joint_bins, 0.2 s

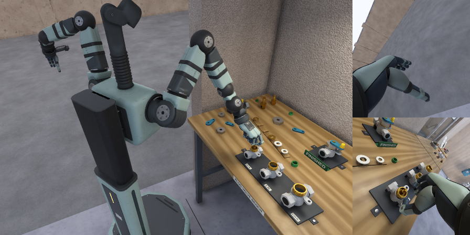R joints 143 1 -28 133 21 -3 82, 323 -460 100, 10 -3 -99, -26 -97 0, 21, tips 14 16 90, 14 63 91, 6 36 62, -8 34 55. L joints 167 10 -115 111 -43 -23 -7, 75 630 319, 0 3 -100, -31 -95 -2, 81, tips 13 10 103, 18 -89 104, 3 -89 105, -11 -90 102. Torso joints 718. Base. Camera -465 -700 810, 62 53 -58, 61 -79 -7

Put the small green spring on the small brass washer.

133 126 127 128 128 123 125 68 128 128 128 128 128 128 128 128 128 128 128 128 128 128 128 128 128 128 128 255 128 128 128 128 128 128 128 128 128 128 128 128 128 128 128 128
